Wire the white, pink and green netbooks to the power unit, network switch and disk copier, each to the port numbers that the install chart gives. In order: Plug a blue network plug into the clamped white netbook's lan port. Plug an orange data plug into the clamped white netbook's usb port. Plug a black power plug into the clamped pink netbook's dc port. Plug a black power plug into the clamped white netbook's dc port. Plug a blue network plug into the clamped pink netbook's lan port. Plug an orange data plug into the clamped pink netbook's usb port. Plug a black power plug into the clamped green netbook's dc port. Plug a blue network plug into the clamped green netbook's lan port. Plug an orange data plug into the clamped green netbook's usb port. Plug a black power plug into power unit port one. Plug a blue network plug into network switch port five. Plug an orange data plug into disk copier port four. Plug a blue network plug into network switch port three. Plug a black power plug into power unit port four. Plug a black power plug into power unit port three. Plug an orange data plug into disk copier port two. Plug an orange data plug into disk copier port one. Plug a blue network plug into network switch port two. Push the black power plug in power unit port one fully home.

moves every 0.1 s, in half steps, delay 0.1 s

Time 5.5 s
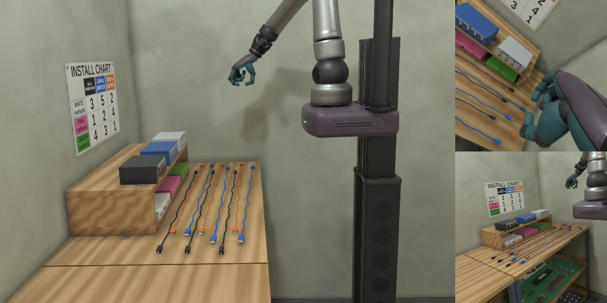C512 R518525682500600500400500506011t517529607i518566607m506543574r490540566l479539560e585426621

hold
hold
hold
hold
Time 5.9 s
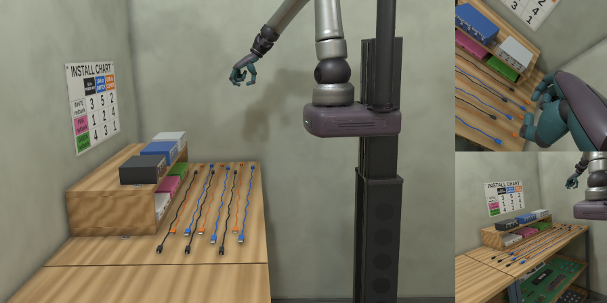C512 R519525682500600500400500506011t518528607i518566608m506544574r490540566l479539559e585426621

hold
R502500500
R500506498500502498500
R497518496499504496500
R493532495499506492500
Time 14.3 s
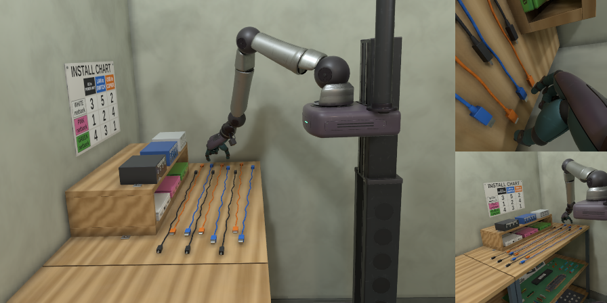C512 R489607719512584553401510506048t515504624i515590625m506544574r490540566l479539559e525481656

R524496496497500494500
R522496497497500492500
R522496497497500492500
R522498497497500492500
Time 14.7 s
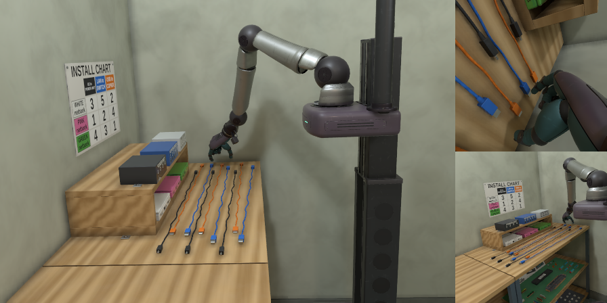C512 R493607719515585551401514506048t515504624i515590625m506544574r490540566l479539559e527479658

R520500497495500495500
R514508498
R508516499
R504522497
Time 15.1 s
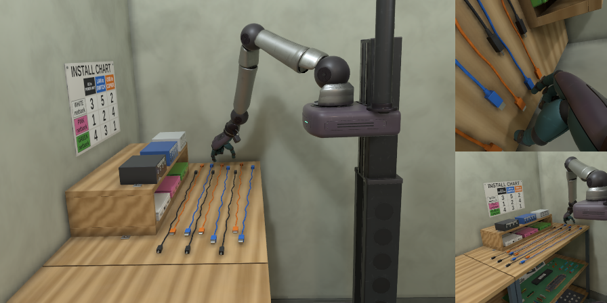C512 R495608719518585549402517506048t515504624i515590625m506544574r490540566l479539559e529478659

R500524498
R494520499
R486514500
R478508499
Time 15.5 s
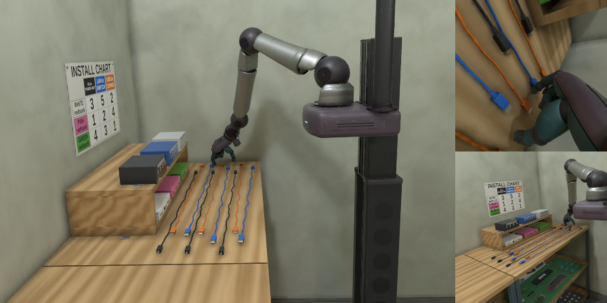C512 R495612719518586549402517506048t515504624i515590625m506544574r490540566l479539559e528481660

R474500500
R480484499
R490472500
R502462500
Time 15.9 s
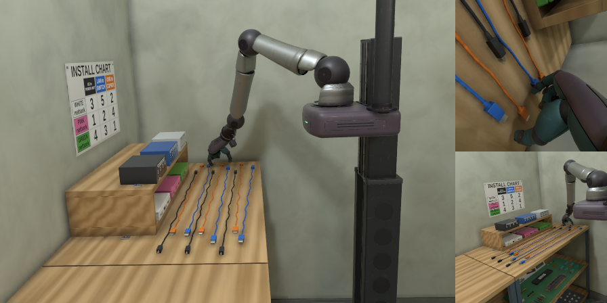C512 R491611719518585549402517506048t515504624i515590626m506544574r490540566l479539559e527483660

R506466499
R506476499
hold
hold
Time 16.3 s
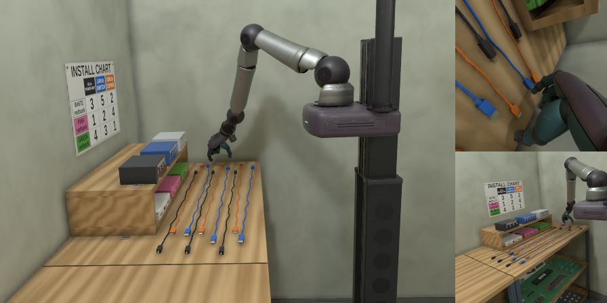C512 R491606719517585549402517506048t515504624i515590626m506544574r490540566l479539559e529478659

hold
R494498499502498502500t500501499i500497496
R488498500503496506500t501507493i501489483
R480500501505494507500t501511484i501489483
R478502503505494509500t500510484i501491488
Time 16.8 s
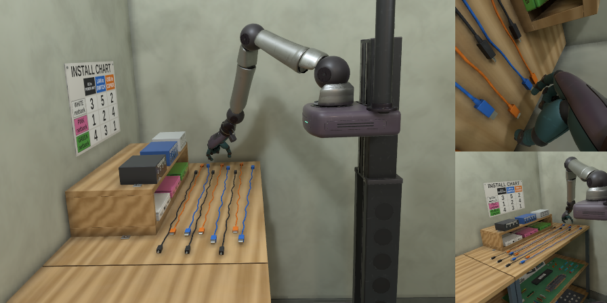C512 R490606719516585550401516505042t515506623i515584620m506544574r490540566l479539559e529478659

R478502501505492509500t500509488i501491496
R478502501504492510500t501510495i501490499
R478500501504492510500i501495500
R478500503505492509500t501508500i501495500
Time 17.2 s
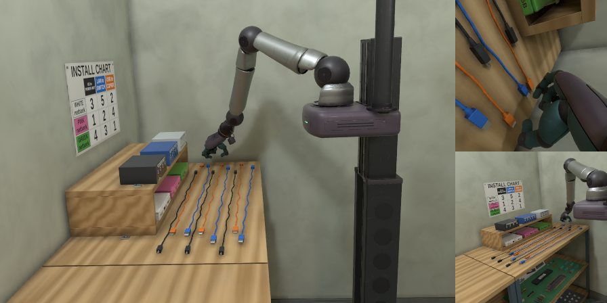C512 R486607720510585552401511501022t516520606i517571608m506544574r490540566l479539559e528480659

R476500504505492509500t500503499i501493497m500500499r500500499l500500499
R476502502505492509500t500498500i500497500m500500501r500500499l501500500
R476502502504494510500t500501500m500500501r499500500
R478500501504494510500i500499501m500500501r500500501
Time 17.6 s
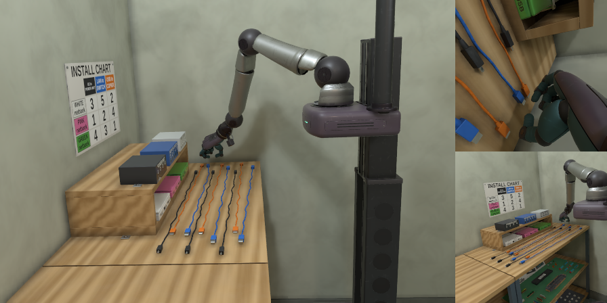C512 R482607720503583555400506497013t517526606i518564606m506544574r490540566l479539559e527483660

R480500503504494510500t501512496i502488494m500500497r500500498l500501499
R484500502505494507500t500501500i500501500m500500499r501500500l500501500
R490500502t500499501l500500501
Rm500500502r500500501
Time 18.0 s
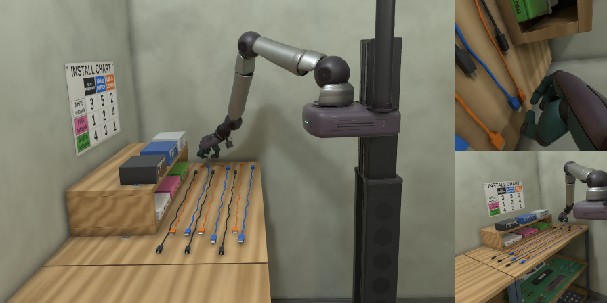C512 R478607721497582557400501493003t518533604i519558605m506543573r490540565l479540559e527485660

Rm500500501
hold
hold
R505498495497502496500t499489501i498512500
R509498493495506495500t497482509i497521513
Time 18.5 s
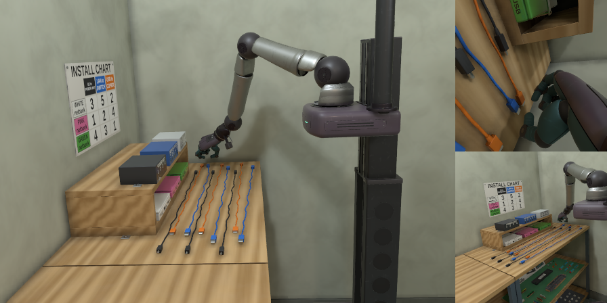C512 R477607721496582558400500493011t517528606i518566608m506543574r490540566l479539560e526485660

R512496488495510491500t498480516i498522518
R514496488494514489500t500485515
R516496487494514485500t502492508
R516496485492514485500t500498502
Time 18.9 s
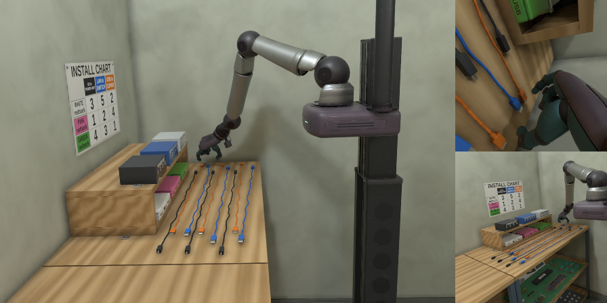C512 R479607720502583555400504497045t515507622i515591625m506543574r490540566l479539560e526484659

R518496485492514485500t500499501
R518496485494514487500
R514496488494512489500t499499500
R511498490496510490500t499499500
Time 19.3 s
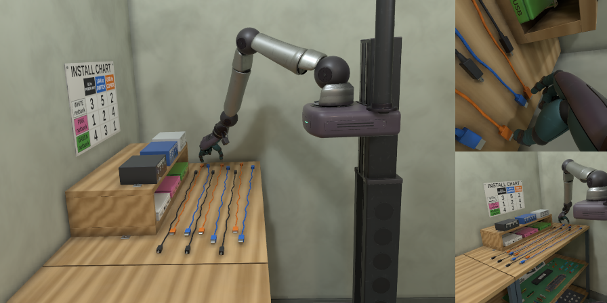C512 R482607718514585551401513505048t516504625i515590626m506543574r490540566l479539560e525481656

R507496495497506494500
R506498497
hold
hold
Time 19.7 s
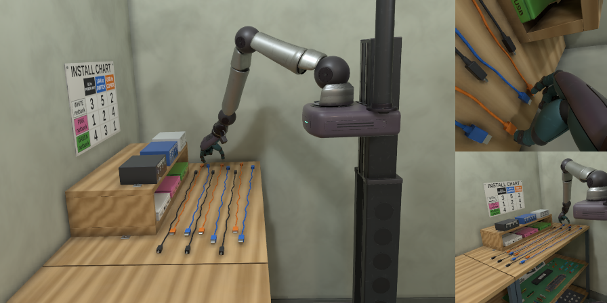C512 R483607716519585548402517509049t515503625i515590626m506543574r490540566l479539560e524480654

R502508500
R502516500
R502524500
R500524498
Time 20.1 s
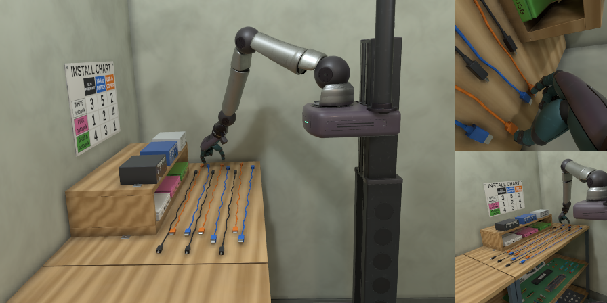C512 R483608717519585548402517509049t515503625i515590626m506543574r490540566l479539560e524481655

R494520499
R484514500
R476508502
R474500500
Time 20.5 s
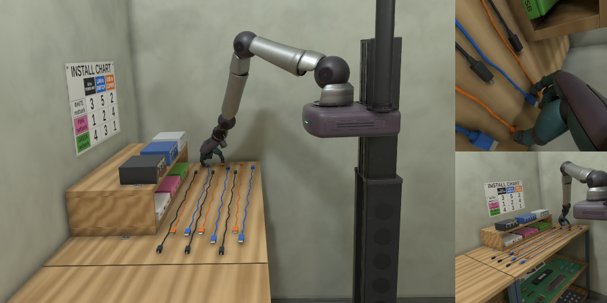C512 R482612717519585548402517509049t515503625i515590626m506543574r490540566l479539560e522485655

R480486499i500501499
R492472499i500502499
R500462500
R506464499i500501500
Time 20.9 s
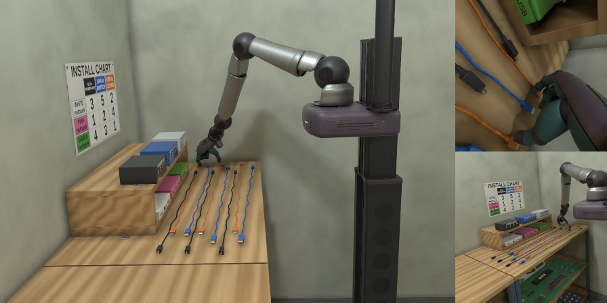C512 R478611717519585548402517509048t515503625i515590625m506543574r490540566l479539560e522485655

R506476497
hold
Ri500499500
hold
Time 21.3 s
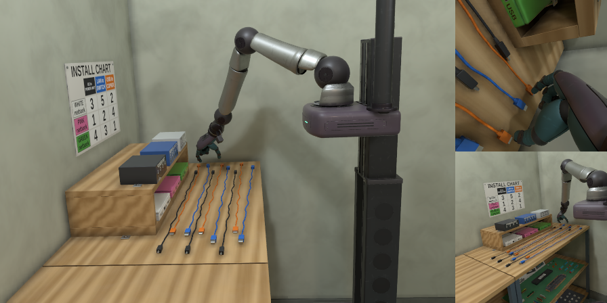C512 R479606717519585548402517509049t515503625i515591625m506543574r490540566l479539560e524481654

hold
R502500502503498504500t501505496i500492490
R501500506505494507500t501511488i501488482
R499502508508488513500t500511483i501490484
R496504511509484517500t500509486i501491492
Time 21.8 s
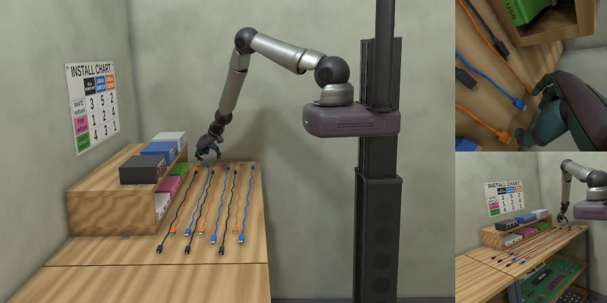C512 R479606717517585549402515508038t516509621i515581616m506543574r490540566l479539560e523481654

R498506512509482521500t501510492i502490498
R498504514509482519500t501510498i501490500
R498502510509484517500t501510499i500495500
R499502508506488511500t500502499i500498499l500500499
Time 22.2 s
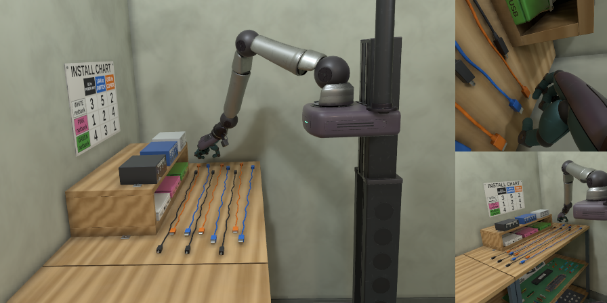C512 R477607720504584555400505499019t517522607i517569608m506543574r490540566l479539560e525484657

R501502504503494508500t501508496i502489494m500500498r500500498l500500498
R500500502503498504500t500499500i500498500m500501500r499500500l500500499
Rt501501501m500500501r500500501
Rt501506499i501495499m500500499r500500499
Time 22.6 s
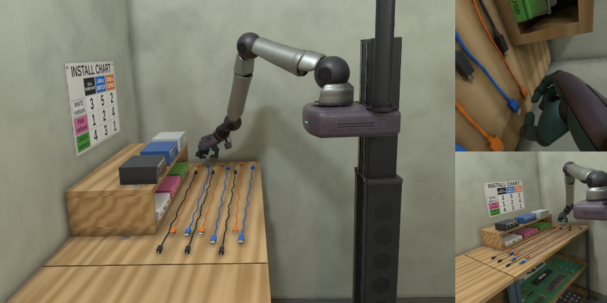C512 R477608721497582557400500494007t517530604i518561605m506543573r490540565l479539559e526486660

Rt500500501i500502501m500500501r500500501l500500501
hold
Rm500500501r500500501
hold
